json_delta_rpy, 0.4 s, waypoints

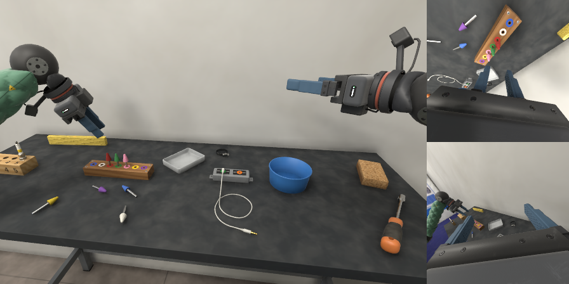R 657 -129 1165, 69 72 -7, 71 -70 -9, 110. L 711 412 1009, 33 -33 -89, 90 39 19, 34. Camera 152 12 1270, 89 11 -45, 12 -99 0

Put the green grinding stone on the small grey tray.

{"right": {"position": {"x": -1.2, "y": -0.1, "z": 0.6}, "rotation": {"roll": 0.0, "pitch": -0.1, "yaw": 0.0}}, "left": {"position": {"x": 10.4, "y": -26.2, "z": -94.3}, "rotation": {"roll": 3.1, "pitch": 3.6, "yaw": -4.6}}}
